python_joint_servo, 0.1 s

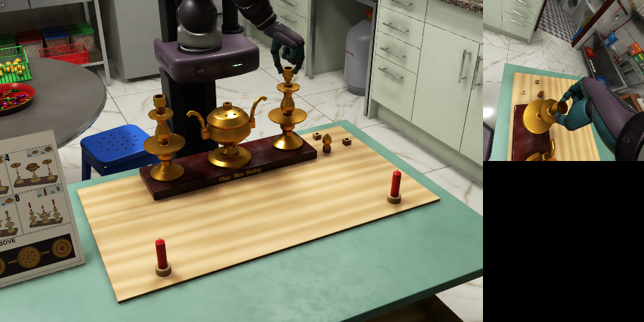R joints 40 8 48 123 42 34 -83, 414 131 265, 0 0 -100, 53 85 0, 13, tips 15 27 124, 16 65 125, 6 45 62, -10 42 56, -22 42 51. Torso joints 728. Base. Camera 1680 -517 809, -80 32 -50, 38 92 -3
arm.servo_j([0.697, 0.144, 0.835, 2.148, 0.727, 0.598, -1.451])
arm.gripper.move(0.013)
arm.move_thumb(0.015, 0.027, 0.124)
arm.move_index(0.016, 0.065, 0.125)
arm.move_middle(0.006, 0.045, 0.062)
arm.move_ring(-0.010, 0.042, 0.056)
arm.move_little(-0.022, 0.042, 0.051)
torso.move(0.728)
base.move(0.000, 0.000, 0.000)

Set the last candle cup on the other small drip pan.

arm.servo_j([0.695, 0.157, 0.835, 2.155, 0.728, 0.582, -1.459])
arm.gripper.move(0.001)
arm.move_thumb(0.017, 0.047, 0.118)
arm.move_index(0.018, 0.047, 0.119)
arm.move_ring(-0.010, 0.042, 0.057)
arm.move_little(-0.021, 0.042, 0.051)
